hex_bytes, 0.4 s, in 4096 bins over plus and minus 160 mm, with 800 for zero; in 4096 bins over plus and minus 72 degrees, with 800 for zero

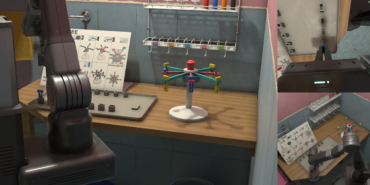R -364 497 1666, 0 100 0, -26 0 -97, 7. Base. Camera 609, 0 31 95, 100 -1 0

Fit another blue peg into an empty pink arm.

B5072547E7F57FE7D8FFF800800800
